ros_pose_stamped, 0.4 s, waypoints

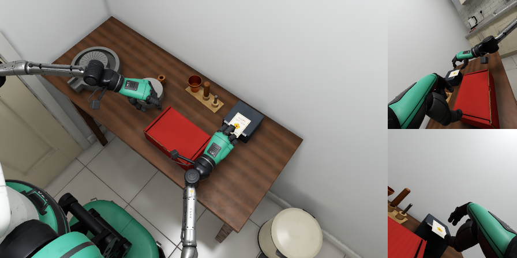R 646 -234 937, 77 -2 -64, 64 2 77, 29, tips 15 25 125, 23 69 125, 7 69 125, -10 40 66, -21 39 60. L 533 18 1002, 14 -28 -95, -51 80 -31, 29, tips 15 -16 125, 15 -77 125, 6 -44 74, -10 -41 66, -21 -39 60. Base. Camera 227 -416 1882, 34 27 -90, 62 -78 0
right_pose: {position: {x: 0.6457, y: -0.2343, z: 0.9370}, orientation: {x: 0.636, y: 0.644, z: 0.292, w: 0.309}}
right_gripper: {position: 0.0286}
right_thumb: {thumb_x: 0.0148, thumb_y: 0.0250, thumb_z: 0.1246}
right_index: {index_x: 0.0234, index_y: 0.0686, index_z: 0.1251}
right_middle: {middle_x: 0.0068, middle_y: 0.0687, middle_z: 0.1255}
right_ring: {ring_x: -0.0098, ring_y: 0.0402, ring_z: 0.0660}
right_little: {little_x: -0.0214, little_y: 0.0392, little_z: 0.0599}
left_pose: {position: {x: 0.5334, y: 0.0177, z: 1.0017}, orientation: {x: -0.273, y: 0.949, z: -0.157, w: 0.031}}
left_gripper: {position: 0.0288}
left_thumb: {thumb_x: 0.0154, thumb_y: -0.0164, thumb_z: 0.1246}
left_index: {index_x: 0.0153, index_y: -0.0768, index_z: 0.1251}
left_middle: {middle_x: 0.0063, middle_y: -0.0436, middle_z: 0.0742}
left_ring: {ring_x: -0.0097, ring_y: -0.0407, ring_z: 0.0655}
left_little: {little_x: -0.0211, little_y: -0.0390, little_z: 0.0596}
base: {forward: 0.0000, left: 0.0000, turn_left: 0.000}

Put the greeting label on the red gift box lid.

right_pose: {position: {x: 0.6460, y: -0.2341, z: 0.9374}, orientation: {x: 0.636, y: 0.644, z: 0.293, w: 0.309}}
right_gripper: {position: 0.0288}
right_thumb: {thumb_x: 0.0150, thumb_y: 0.0248, thumb_z: 0.1237}
right_index: {index_x: 0.0234, index_y: 0.0690, index_z: 0.1251}
right_middle: {middle_x: 0.0068, middle_y: 0.0686, middle_z: 0.1255}
right_ring: {ring_x: -0.0099, ring_y: 0.0402, ring_z: 0.0660}
right_little: {little_x: -0.0212, little_y: 0.0392, little_z: 0.0600}
left_pose: {position: {x: 0.5418, y: 0.0581, z: 0.9725}, orientation: {x: -0.086, y: 0.972, z: -0.217, w: 0.014}}
left_gripper: {position: 0.0281}
left_thumb: {thumb_x: 0.0155, thumb_y: -0.0163, thumb_z: 0.1246}
left_index: {index_x: 0.0153, index_y: -0.0770, index_z: 0.1251}
left_middle: {middle_x: 0.0063, middle_y: -0.0437, middle_z: 0.0736}
left_little: {little_x: -0.0206, little_y: -0.0390, little_z: 0.0589}
